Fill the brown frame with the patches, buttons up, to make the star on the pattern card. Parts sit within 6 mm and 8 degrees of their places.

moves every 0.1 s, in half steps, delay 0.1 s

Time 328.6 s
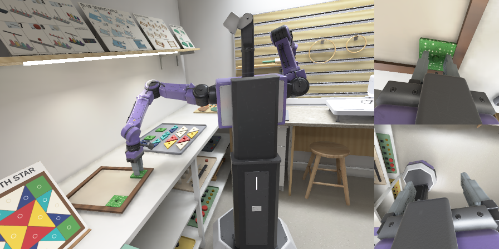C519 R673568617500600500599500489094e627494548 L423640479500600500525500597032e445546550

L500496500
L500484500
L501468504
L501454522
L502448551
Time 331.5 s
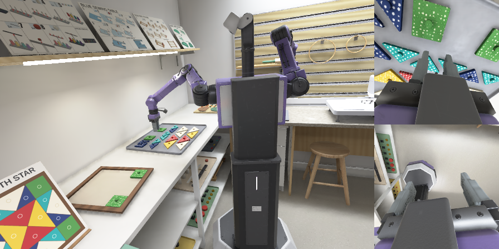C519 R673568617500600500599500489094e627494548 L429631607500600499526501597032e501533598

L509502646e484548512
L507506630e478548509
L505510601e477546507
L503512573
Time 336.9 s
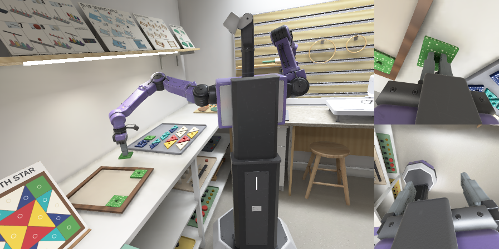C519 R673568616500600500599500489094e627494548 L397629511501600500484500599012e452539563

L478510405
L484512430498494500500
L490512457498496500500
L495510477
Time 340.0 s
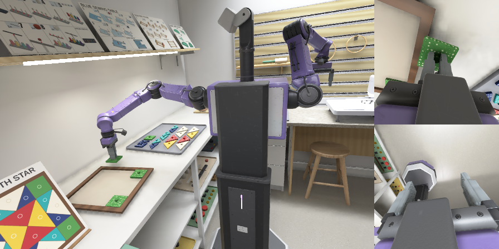C519 R686568550500600500592500461094e622494495 L382632511500600500507500600012e448547549

B456501500
B469501501
B483501501
hold
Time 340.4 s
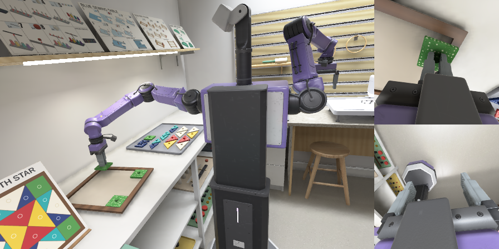C519 R678567529500600500592500460094e614494477 L374632492500600500508500600012e441547532

hold
hold
hold
hold
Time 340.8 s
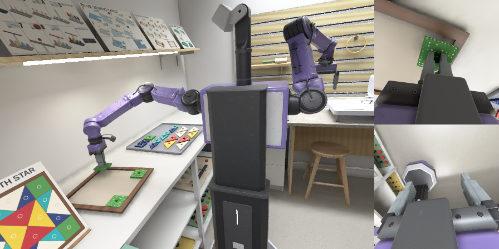C519 R677568527500600500592500460094e614494476 L373632491500600500508500600012e440547531

hold
hold
hold
hold
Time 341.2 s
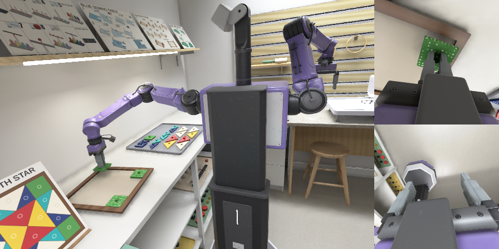C519 R677568527500600500592500460094e614494476 L373632490500600500508500600012e440547531

hold
L499504498 B500500500
L499520498
L501538497500498500500
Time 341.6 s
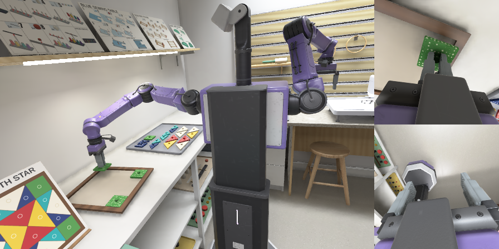C519 R677568527500600500592500460094e614494476 L373632490500600500508500600012e440547531

L501546497
L499542498
L497530502
L497520506
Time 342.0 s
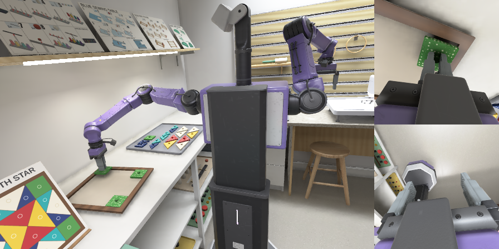C519 R677568527500600500592500460094e614494476 L373637490500600500507500600012e439549529

L497512506
hold
hold
hold
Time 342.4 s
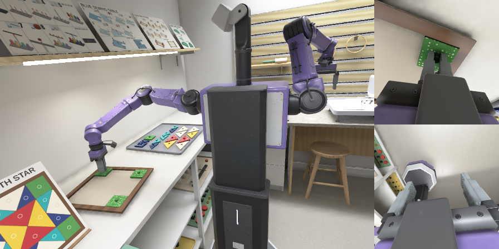C519 R677568527500600500592500460094e614494476 L372640491500600500507500600012e438550529

hold
L500500500500500500519
hold
hold
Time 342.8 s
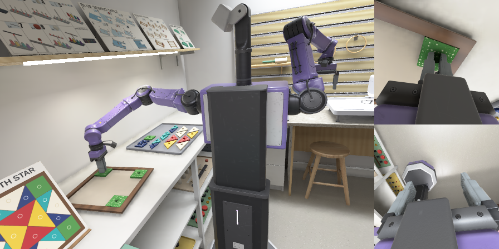C519 R677568527500600500592500460094e614494476 L372640491500600500507500600027e438550529

L500500500
L500492500
L500478500
L504462511
L512450532
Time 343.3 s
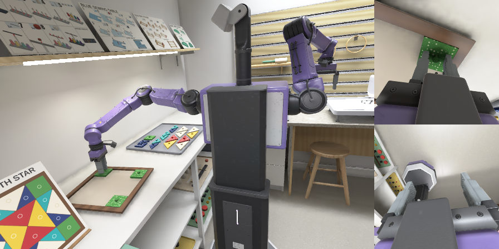C519 R677568527500600500592500460094e614494476 L372639491500600500507500600031e438550529

L525450562
L536460595
L547474621
L553486636
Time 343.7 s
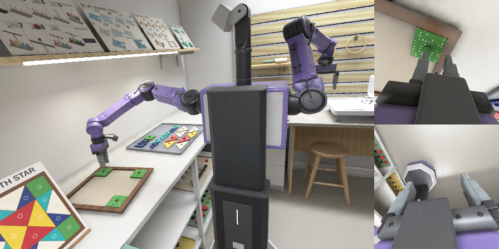C519 R677568527500600500592500460094e614494476 L374632498500600500507500600031e443544534

L555494642
L556498643e570468557
L556500643e570476552
L556500643502500499500e568482549
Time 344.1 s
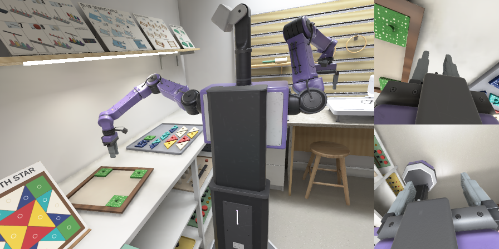C519 R677568528500600500592500460094e614494476 L382631518500600500507501600031e453537543

L556500643e567486544
L556500643
L556500643
L556500643
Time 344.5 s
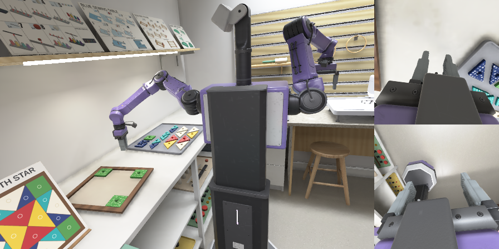C519 R677568528500600500592500460094e614494476 L389631537500600500507500600031e463535550

L557500645e556504532
L557500645e552510530
L557500645e549516529
L556500643e542520524
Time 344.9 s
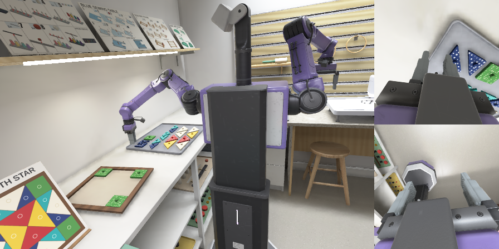C519 R677568527500600500592500460094e614493476 L399631562500600500507500600031e472535555

L556500643
L556500643
L552502637
L547504625
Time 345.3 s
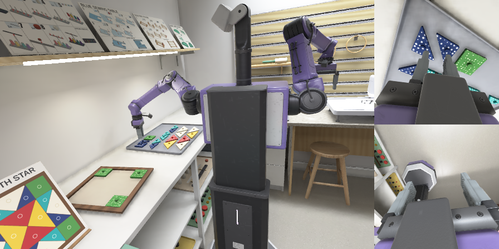C519 R677568527500600500592500460094e614494476 L407631584500600500507500600031e478538559

L539508602e508538514
L529510578e504536511
L521512552e502528508
L513510530
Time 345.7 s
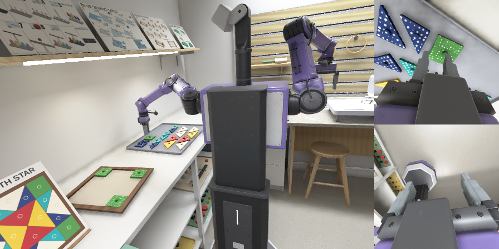C519 R677568528500600500592500460094e614494476 L414632601500600500507500600031e479543561

L506508515
hold
hold
hold
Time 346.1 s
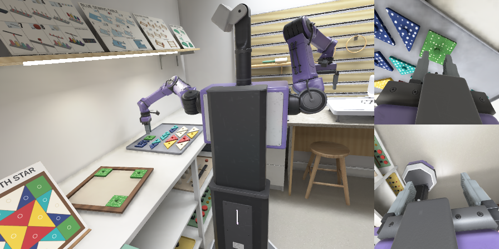C519 R677568528500600500592500460094e614494476 L415633604500600500507500600031e479546561

hold
L500516500
L498530501
L498540501
L498540501
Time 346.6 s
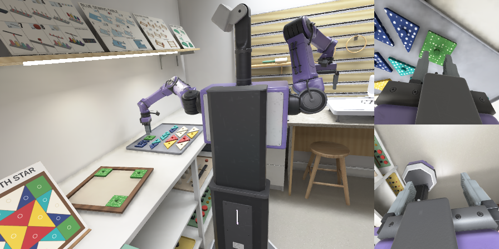C519 R677568527500600500592500460094e614494476 L415635604500600500507500600031e479547561

L500530500
L500520500
L500510500
hold
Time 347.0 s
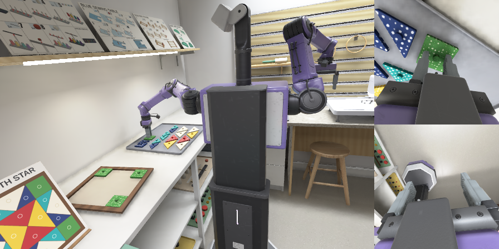C519 R677568528500600500592500460094e614494476 L415640605500600500507500600031e477550561

L500502500
L500500500500500500468
hold
hold
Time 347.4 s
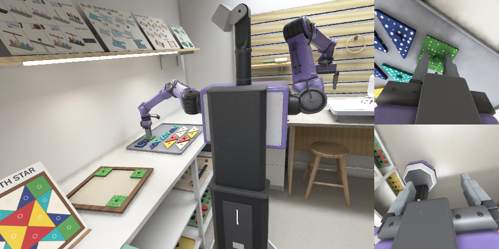C519 R677568527500600500592500460094e614494476 L415641605500600500507500600031e477550561

hold
L500498500
L500486500
L501470497
L496448486
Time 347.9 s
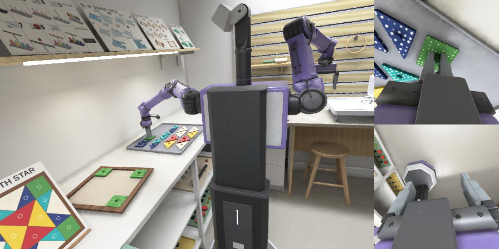C519 R677568528500600500592500460094e614494476 L415641605500600500507500600012e477550561

L492436470
L481440435500498500500e512444493
L468454401e512444489
L459472374e502452487
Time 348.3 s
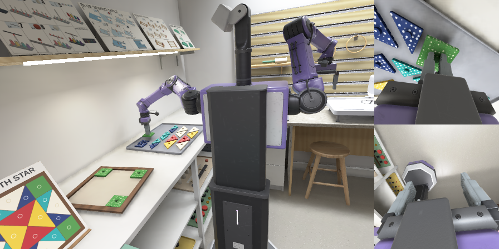C519 R677568528500600500592500460094e614494476 L414633601500600500507500600012e479543561

L454486360
L453494356497498499500
L454498353
L454500353498496501500e467478480
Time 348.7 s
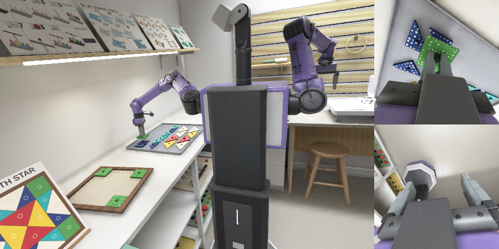C519 R677568527500600500592500460094e614494476 L407629582500600501506499600012e478536558

L453500351e464482477
L454500353e459490477
L454500353500498500500e453494474
L454500353
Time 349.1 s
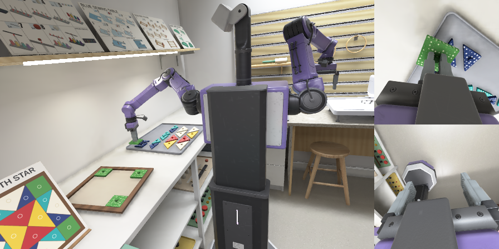C519 R677568527500600500592500460094e614494476 L400629560500600500504500600012e473533555

L454500353499498498500
L454500353
L454500353498496501500
L454500353e436518461
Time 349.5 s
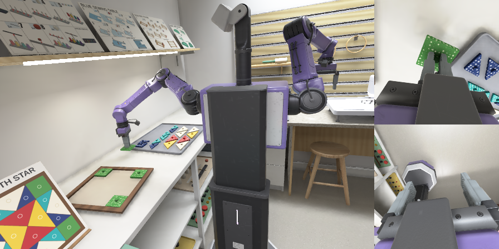C519 R677568528500600500592500460094e614494476 L394629541500600501504499600012e464532550

L452500354e437524460
L454500353500498500500e433528453
L452500354500498500500e430534448
L451500352
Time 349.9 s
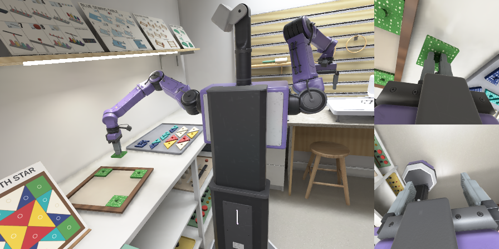C519 R677568527500600500592500460094e614494476 L386629516500600500502500600012e455535544

L453500351498498501500
L454500353498498501500
L454500353
L454500353500498500500
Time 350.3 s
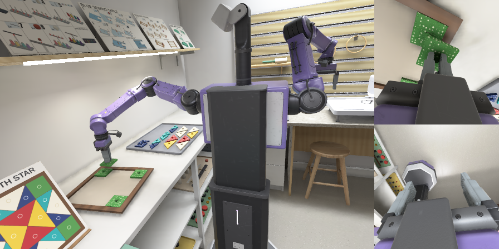C519 R677568527500600500592500460094e614493476 L378629494500600500501500600012e444541534

L454500353
L452502354500498500500
L453502356499498503500
L453504356e460598380
